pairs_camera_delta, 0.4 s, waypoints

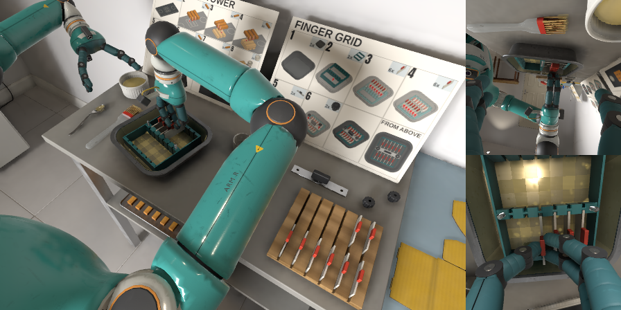R -156 -88 738, -8 61 79, -71 -59 38, 1, tips 0 -10 145, 12 8 146, -12 8 146. L -335 -224 767, 60 80 1, 68 -52 52, 126, tips 0 75 146, 12 -73 146, -12 -73 146. Camera 594, 4 -62 -78

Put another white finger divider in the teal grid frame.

R: position x=+0 y=+3 z=+3 rotation rx=+0.1 ry=+0.1 rz=-0.1 grip=-1 thumb thumb_x=+0 thumb_y=+9 thumb_z=-4 index index_x=+0 index_y=-7 index_z=-3 middle middle_x=+0 middle_y=-8 middle_z=-3 | L: position x=-1 y=+0 z=-1 thumb thumb_x=+0 thumb_y=+0 thumb_z=+0 index index_x=+0 index_y=+0 index_z=+0 middle middle_x=+0 middle_y=+0 middle_z=+0
